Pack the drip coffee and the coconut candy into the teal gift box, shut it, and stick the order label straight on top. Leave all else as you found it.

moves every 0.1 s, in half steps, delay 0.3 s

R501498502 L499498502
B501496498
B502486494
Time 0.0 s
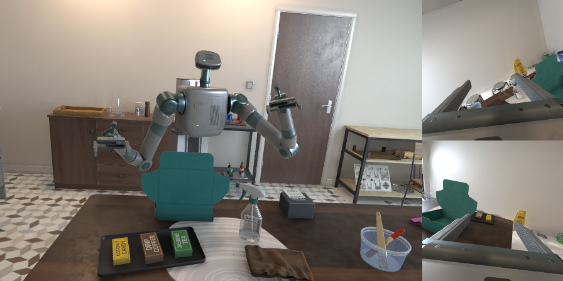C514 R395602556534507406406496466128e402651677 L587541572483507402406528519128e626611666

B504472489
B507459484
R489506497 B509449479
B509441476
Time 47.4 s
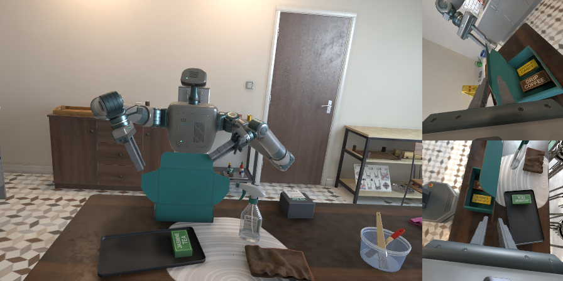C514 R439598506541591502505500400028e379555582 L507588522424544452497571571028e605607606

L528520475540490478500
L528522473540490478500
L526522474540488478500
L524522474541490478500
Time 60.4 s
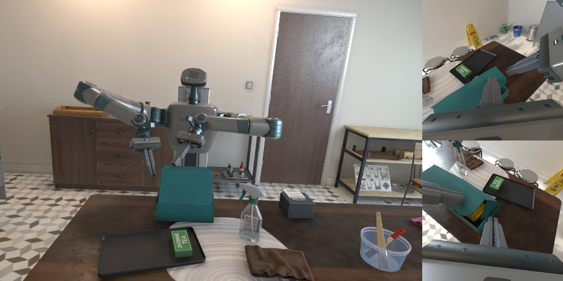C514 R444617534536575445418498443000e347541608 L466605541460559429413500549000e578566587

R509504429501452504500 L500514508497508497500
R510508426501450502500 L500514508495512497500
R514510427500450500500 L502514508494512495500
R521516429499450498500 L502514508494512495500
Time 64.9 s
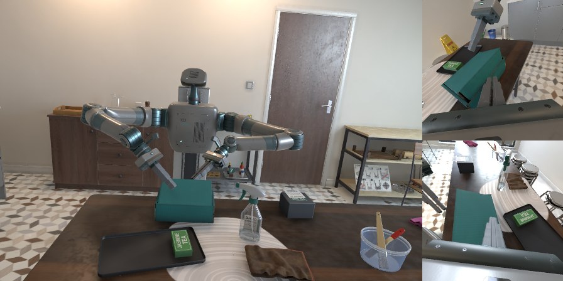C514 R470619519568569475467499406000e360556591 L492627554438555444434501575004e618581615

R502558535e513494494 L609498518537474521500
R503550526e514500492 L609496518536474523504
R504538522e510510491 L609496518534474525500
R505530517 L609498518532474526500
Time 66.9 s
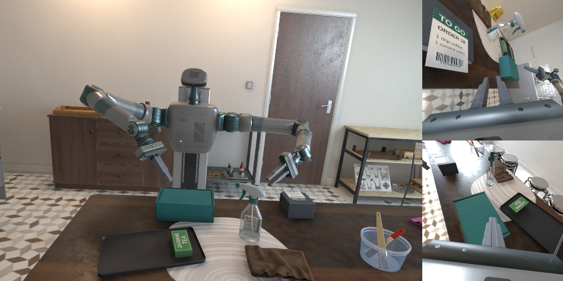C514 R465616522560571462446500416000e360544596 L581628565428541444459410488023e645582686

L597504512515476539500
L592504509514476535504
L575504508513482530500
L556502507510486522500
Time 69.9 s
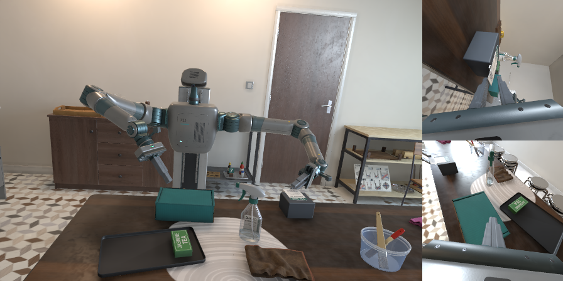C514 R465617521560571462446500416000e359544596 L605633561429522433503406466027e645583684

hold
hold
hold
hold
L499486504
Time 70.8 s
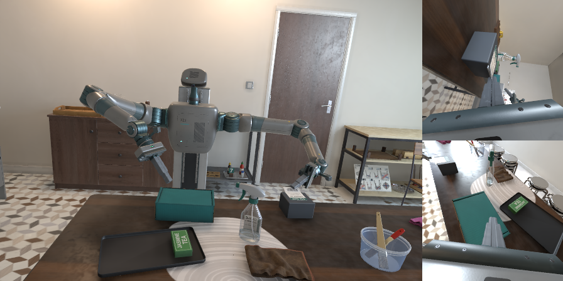C514 R465617521560571462446500416000e359544596 L605630561429522433503406466000e645583685

L494428500
L465428493
L432434486
R499498502 L396454478500502500500
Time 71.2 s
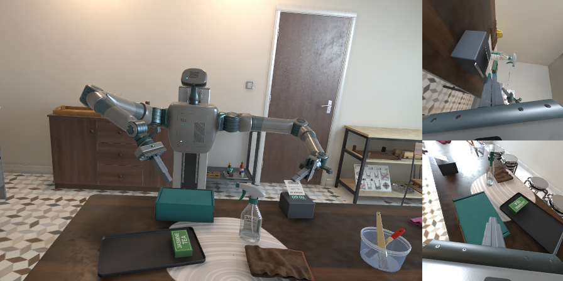C514 R465617521560571462446500416000e359544596 L605620561429522433503406466000e645581688

L374474474
L361492471
L356498471498502501500
L356500471498504501500
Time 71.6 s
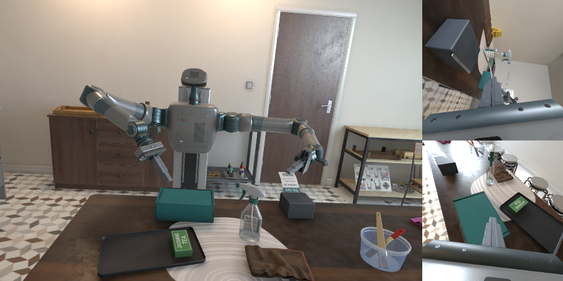C514 R465617521560571462446500416000e359544596 L591612558429522433503406466000e645581687

L356498471
L356500471
Re501504498 L356500471500502500500e488500401
L356498471
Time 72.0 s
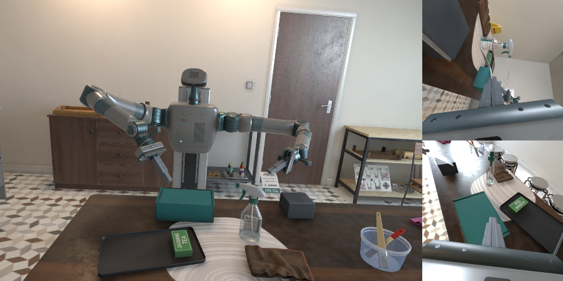C514 R465617521560571462446500416000e360544596 L568612553428522435502406466000e644583677

L356498471499502498500
L357498472499504498500
L357500472
L359500472
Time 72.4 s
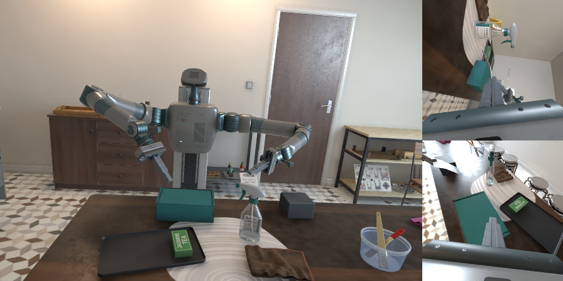C514 R465617521560571462446500416000e360544596 L544613548427522435502406466000e642582660

L358500470500502500500
L358500470500502500500
L356502471
L357502472500502500500
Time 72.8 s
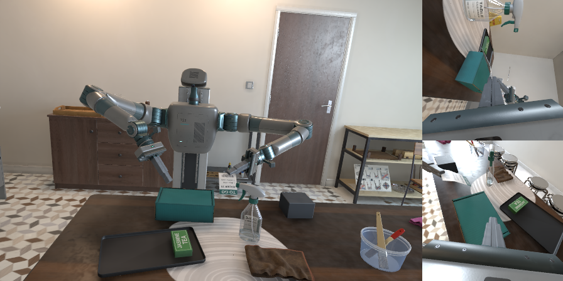C514 R465617521560571462446500416000e360544596 L520613543426522437501406466000e633573638

L361504473e399474373
L375516478500502500500
L393532483
L429552493
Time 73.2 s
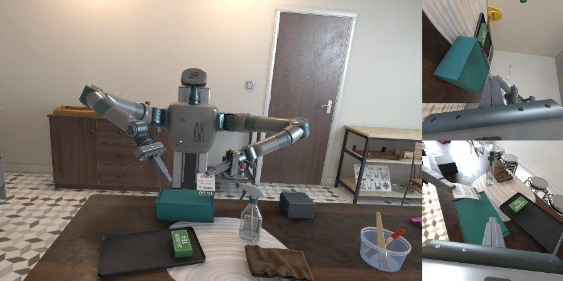C514 R465617521560571462446500416000e360544596 L497614539425522438501406466000e619569616

L461562503
L486564508
L495556510
L498538507
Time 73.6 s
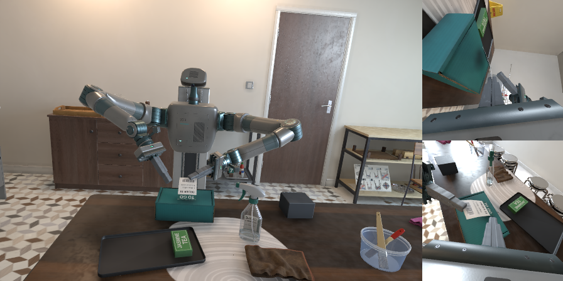C514 R465617521560571462446500416000e360543596 L483621537425522438501406466000e607572604

hold
hold
hold
hold
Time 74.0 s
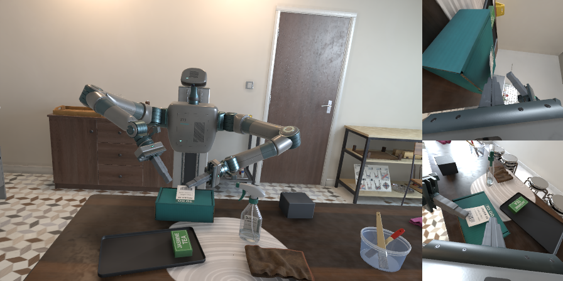C514 R465617521560571462446500416000e360543596 L482628537425522438501406466000e607580603

hold
L501498502
L502500501
hold
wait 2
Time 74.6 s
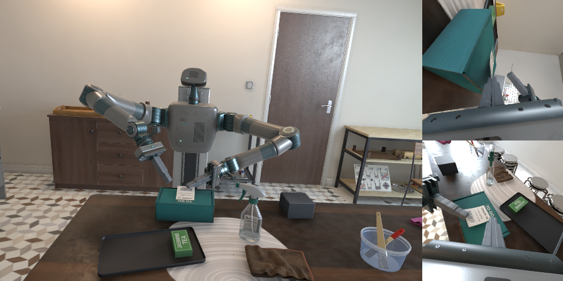C514 R465617521560571462446500416000e360543596 L482629538425522438501406466000e607580604

R517508495
R538518487500502500500
R564532475 L501498502
R580542469
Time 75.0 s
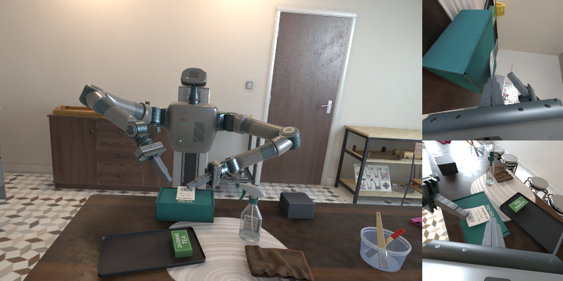C514 R465617521560571462446500416000e360543596 L482629537425522438501406466000e607580604

R584546467500502500500
R575546472
R551540481
R529536492
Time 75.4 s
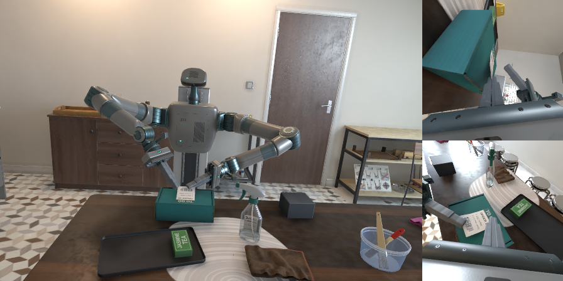C514 R477623516559571462446500416000e372545588 L482629537425522438501406466000e607580604

R510530497498502501500
R502526501
hold
L499498502500502500513
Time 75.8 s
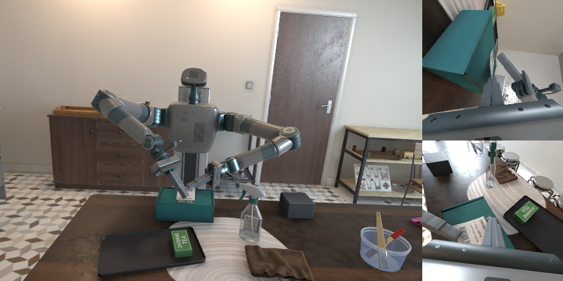C514 R483630513559571461445500417000e379547584 L482629537425522438501406466000e607580604

hold
hold
L501498502
L501498504
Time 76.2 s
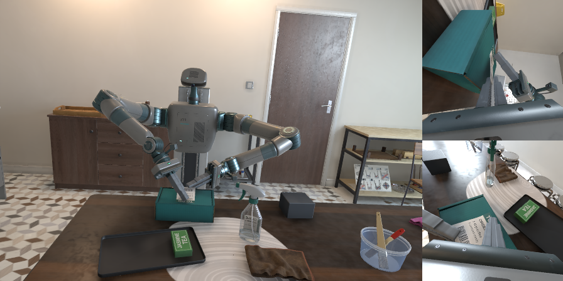C514 R483631513559571460444500417000e380547584 L482629538424522438501406466013e607580604

L499498519e499494498
L498498536498500499500
L495500547494502493500
L493506550490506486497
L493510548485512477500
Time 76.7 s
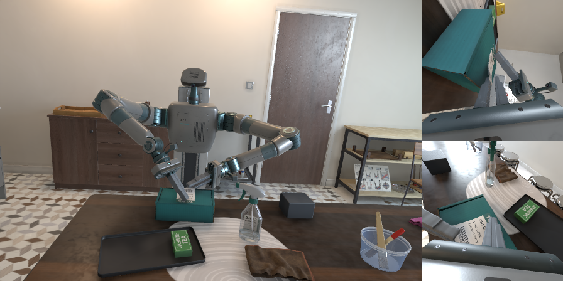C514 R483631513559571460444500417000e380547584 L482629539424522439501406466013e608579604

L492516544482514472496
L490518538479516469500
L491522534476516467494
L493526521476518467500
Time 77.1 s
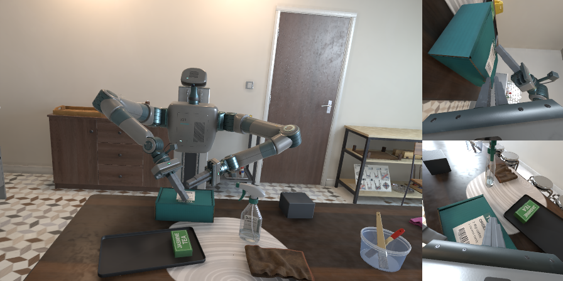C514 R483631513559571460444500417000e380547584 L482630547424524440492404472006e607575604

L496532509476518467500
L498532499479516471500
L500530494483512476500e484490488
Re503506497 L501522487489508482500e490504495
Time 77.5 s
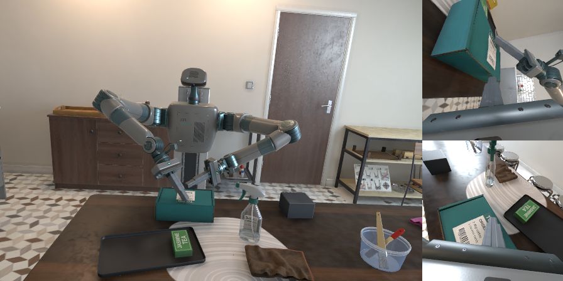C514 R483631513559571460444500417000e380547584 L480634552423530443472405487000e604569601

L502514485e499512498
L501504487496502495500e502510499
Le498508499
L499498498
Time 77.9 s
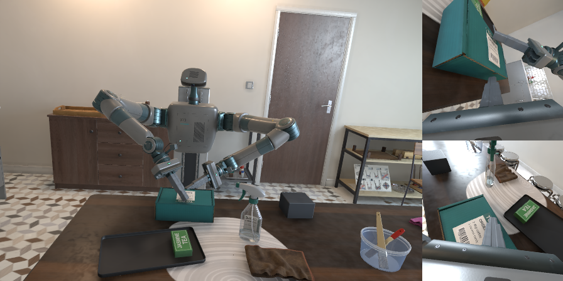C514 R483631513559571461444500417000e380547584 L480639550424535446460409498000e602569600

hold
hold
hold
R499504504
R500506515
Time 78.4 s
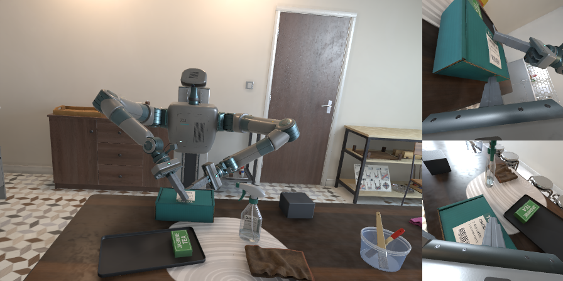C514 R483631513559571460444500417000e380547584 L480639549424535446458409500000e602569600

R499506527
R499506540
R497506547
R497506549
R497506549
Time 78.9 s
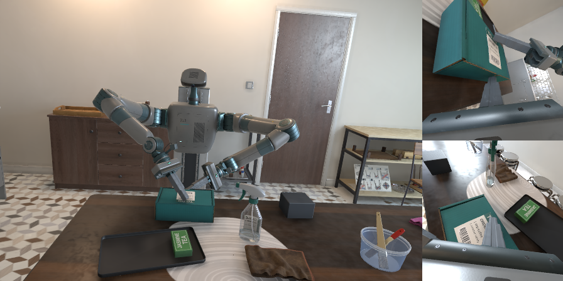C514 R483631515559570460444499417000e381545585 L480639549424535446458409499000e602569600

R498506551
R500506550
R499508548
R499508546
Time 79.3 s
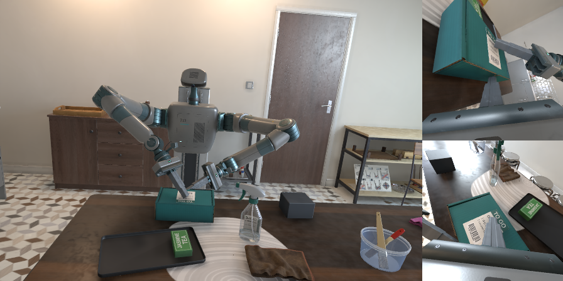C514 R483632522559570460444499417000e379543586 L480639549424535446458409499000e602569600

R499508548
R499508548
R499508546
R498508544
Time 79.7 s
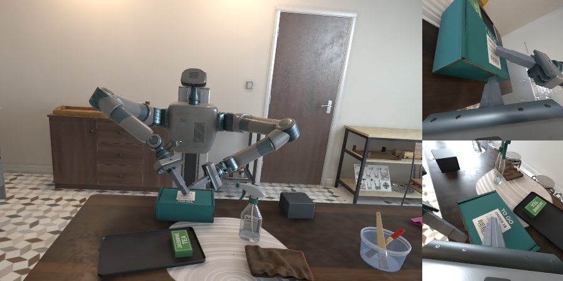C514 R483632529559570460444499417000e374546587 L480639549424535446458409500000e602569600

R497508534
hold
R500506515
hold
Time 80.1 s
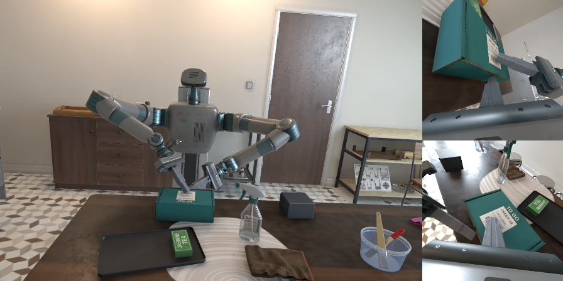C514 R483632534559570459444499417000e370550588 L480639549424535446458409499000e602569600

hold
hold
R500484506 L504484520499500498500
R491462507502500499500e502460514 L511470537496502495500
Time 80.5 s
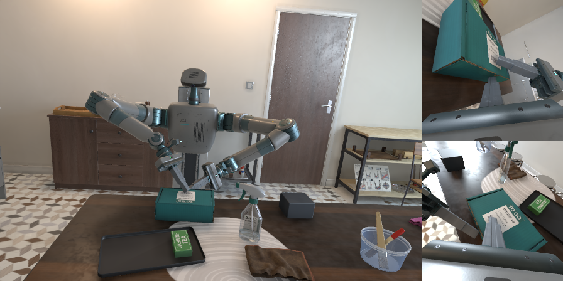C514 R483632536559570460444499417000e370549588 L480639549424535446458409499000e602569600

R467444514499504498500e471458531 L531454535489508484500e525444530
R434436523497510497518e435470548 L551444519482514474517e534422544
R405446531496516495500e404492563 L566438500478518467500e533404555
R391454533496518493539e392506573 L573436487475520464531e525392559
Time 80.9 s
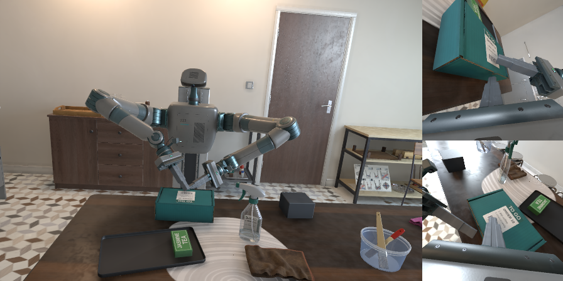C514 R482628536559570460444500417000e369545590 L482636553424536446456410502000e603564602

R389462534496518493500e393514577 L578438482474520462500e518392562
R397464532496516493540e401514576 L579438479474520462514e514398563
R416470526498512494540 L578440482476518461500e509406562
R439478520499510496525 L574442483477518465519e506418559
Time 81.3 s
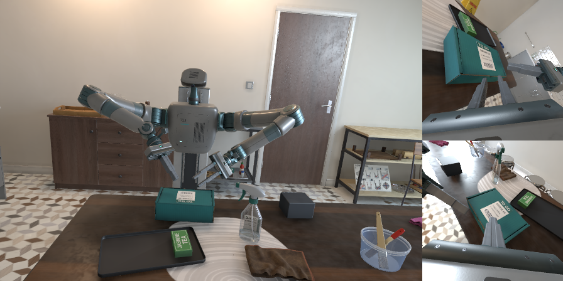C514 R465620541557567453436500423009e352545602 L494626551426543448440422519031e609548612

R464488512 L562452484481514470500e503438547
L547464489485512477500e502458535
L527478494
hold
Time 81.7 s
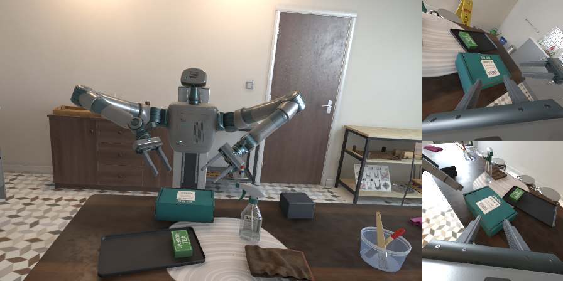C514 R453616545556565449432501427064e341546612 L506616548430551449429439536064e611534622

hold
L501498502
hold
hold
